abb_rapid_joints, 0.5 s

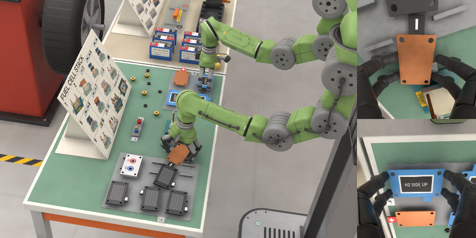R joints 21 -11 54 53 140 118 29, 469 -348 21, 0 0 -100, 1 100 0, 92, tips 18 -54 147, 18 54 147, -18 54 147, -18 -54 147. L joints -15 -2 37 61 145 111 -40, 518 76 6, 8 -5 -100, 94 -33 9, 59, tips 18 38 138, 18 -38 137, -18 -38 137, -18 37 138. Torso joints 818. Base. Camera 401 1306 1296, 8 -73 -67, -99 -15 5
T_ROB_R: MoveAbsJ [21.2,-11.1,53.8,53.2,140.3,118.1,29.4], vmax, fine, tool0;
T_ROB_R: g_MoveTo 92.1;
T_ROB_R: Set_thumb [18.4,-54.4,147.2];
T_ROB_R: Set_index [18.4,53.7,147.1];
T_ROB_R: Set_middle [-18.4,53.8,146.7];
T_ROB_R: Set_ring [-18.4,-54.4,147.0];
T_ROB_L: MoveAbsJ [-14.8,-1.5,37.2,60.8,145.2,111.3,-40.5], vmax, fine, tool0;
T_ROB_L: g_MoveTo 59.4;
T_ROB_L: Set_thumb [18.5,37.7,138.1];
T_ROB_L: Set_index [18.4,-37.7,136.9];
T_ROB_L: Set_middle [-18.4,-37.7,137.5];
T_ROB_L: Set_ring [-18.4,37.2,137.6];
Set_torso [817.9];
Set_base [0.0,0.0,0.0];

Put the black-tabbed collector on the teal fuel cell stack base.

T_ROB_R: MoveAbsJ [21.2,-11.1,53.9,53.2,140.3,118.2,29.4], vmax, fine, tool0;
T_ROB_R: g_MoveTo 77.1;
T_ROB_R: Set_thumb [18.4,-49.5,147.6];
T_ROB_R: Set_index [18.4,46.3,147.7];
T_ROB_R: Set_middle [-18.4,47.4,147.0];
T_ROB_R: Set_ring [-18.4,-46.0,147.8];
T_ROB_L: MoveAbsJ [-14.7,-1.8,36.8,61.0,145.6,110.5,-40.2], vmax, fine, tool0;
T_ROB_L: g_MoveTo 39.0;
T_ROB_L: Set_thumb [18.5,31.5,132.9];
T_ROB_L: Set_index [18.4,-29.9,132.2];
T_ROB_L: Set_middle [-18.4,-31.0,133.4];
T_ROB_L: Set_ring [-18.4,31.1,133.4];
Set_base [0.1,0.1,0.0];
